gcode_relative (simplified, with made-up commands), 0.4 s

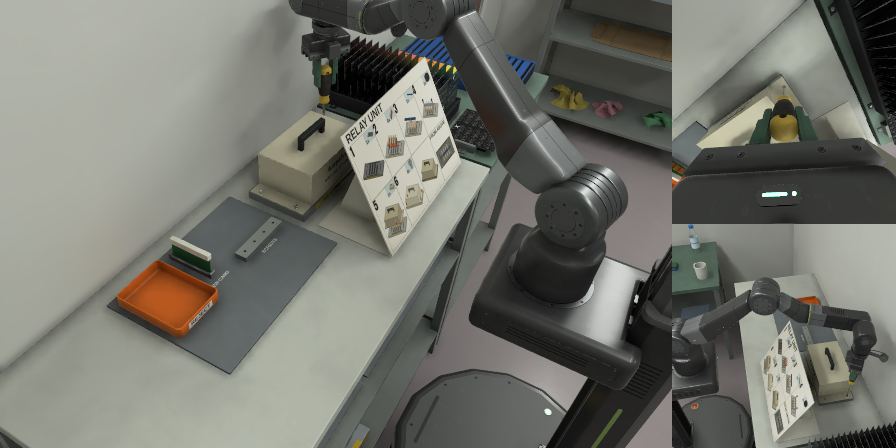R 730 -262 197, -1 0 -100, -51 -86 1, 31. Base. Camera 74 901 934, 34 -66 -68, -87 -50 5

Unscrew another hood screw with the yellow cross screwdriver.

G91 G1 X-0.2 Y1.5 Z0.1 A0.2 B-0.1 C47.8 S22.0
